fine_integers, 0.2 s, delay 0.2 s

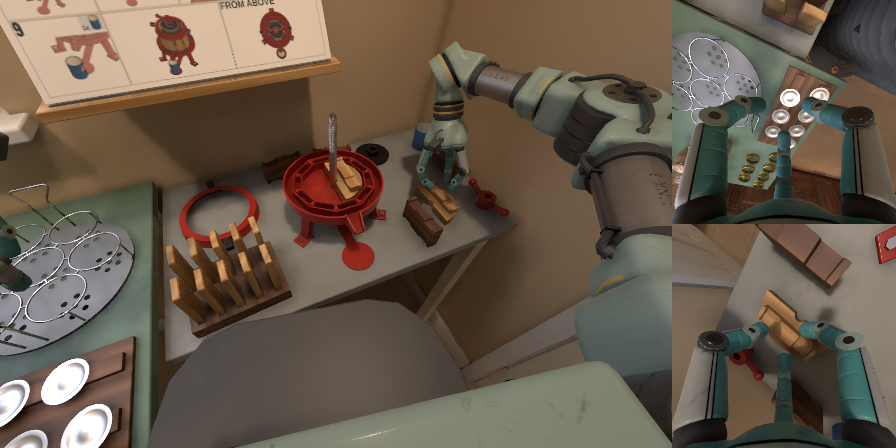R 527 -362 76, -36 -7 -93, 89 28 -36, 41, tips 0 -29 146, 25 14 147, -25 14 147. L 304 316 268, 0 0 -100, -43 -90 0, 48, tips 0 32 147, 27 -16 146, -27 -16 147. Base. Head -11 51. Camera 100 -14 522, 61 -12 -78, -19 -98 0
52686,-36225,7641,-16973,-23070,3974,4135,0,-2868,14646,2473,1443,14709,-2482,1444,14674,30439,31600,26787,-30636,6949,55,4756,0,3194,14662,2737,-1619,14648,-2737,-1581,14668,0,0,0,-1946,8915

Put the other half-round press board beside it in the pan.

52619,-37129,6721,-18088,-22107,4589,4163,0,-2854,14642,2478,1455,14703,-2526,1485,14676,30416,31579,26800,-30643,6951,54,4817,0,3187,14665,2725,-1648,14695,-2730,-1653,14696,2,3,0,-1943,8913
